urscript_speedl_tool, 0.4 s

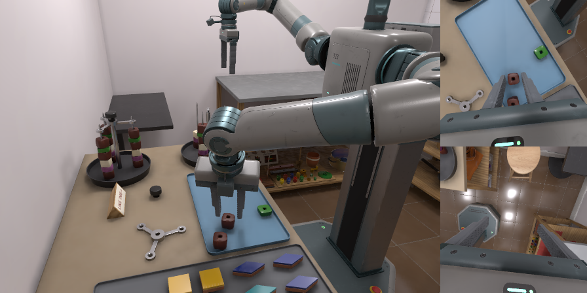R 37 259 1331, 0 100 0, -25 0 97, 128. L 24 447 553, 5 95 32, 99 0 -15, 41. Base. Camera 496, 0 44 90, 100 -1 0

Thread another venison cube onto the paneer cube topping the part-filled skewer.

speedl(in_tool([0.000, 0.000, 0.000, 0.00, 0.00, 0.00]), a=5) # right
rq_move(0) # right
speedl(in_tool([-0.009, 0.000, 0.020, 0.00, 0.00, 0.00]), a=5) # left
rq_move(174) # left
set_base([0.000, 0.000, 0.000])
